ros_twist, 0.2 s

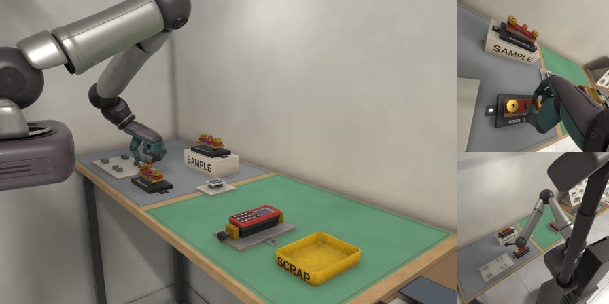R 374 253 68, 0 0 -100, 94 -34 0, 4, tips 18 33 107, 18 59 109, 7 45 63, -10 43 56, -22 42 51. Base. Camera 114 -811 379, 42 87 -25, 90 -44 -1

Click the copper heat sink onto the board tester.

twist: {linear: {x: 0.003, y: -0.006, z: -0.017}, angular: {x: 0.00, y: 0.00, z: 0.00}}
gripper: {position: 0.000}
thumb: {thumb_x: 0.000, thumb_y: 0.000, thumb_z: 0.000}
index: {index_x: 0.000, index_y: 0.000, index_z: 0.000}
middle: {middle_x: 0.000, middle_y: 0.000, middle_z: 0.000}
ring: {ring_x: 0.000, ring_y: 0.000, ring_z: 0.000}
little: {little_x: 0.000, little_y: 0.000, little_z: 0.000}
cmd_vel: {linear: {x: 0.000, y: 0.000}, angular: {z: 0.00}}
